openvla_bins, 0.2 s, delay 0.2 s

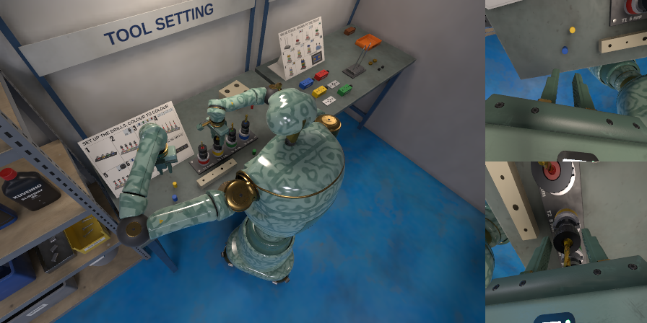R -124 -109 1198, -7 55 83, -68 -64 37, 52. L -300 35 949, -7 56 83, 96 -18 20, 24. Base. Camera 1069, 7 -55 -83

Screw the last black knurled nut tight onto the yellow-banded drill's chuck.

128 128 128 134 82 60 120 128 128 128 128 128 128 55 128 128 128
